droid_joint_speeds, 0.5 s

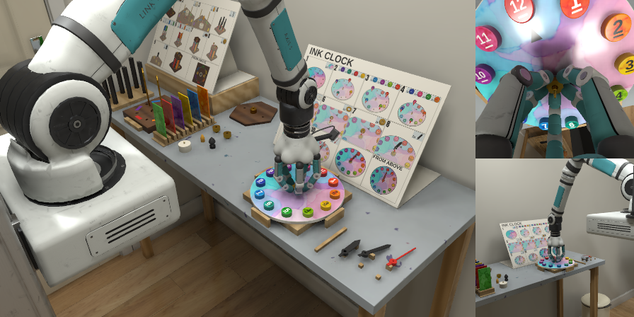R joints -7 52 104 0 25 169, 560 61 41, -1 0 -100, -95 -31 1, 18, tips 0 -17 147, 17 -5 147, 9 14 147, -10 13 147, -16 -5 147. Torso joints 812. Base. Camera -62 -584 721, 48 68 -55, 79 -61 -7

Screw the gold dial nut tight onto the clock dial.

[0.01, 0.00, 0.01, 0.03, -0.02, -0.04, 0.83, 0.000, -0.013, -0.001, 0.013, -0.004, -0.003, 0.010, 0.011, -0.003, -0.011, 0.012, -0.001, -0.014, -0.006, -0.003, 0.000, 0.000, 0.000, 0.000]
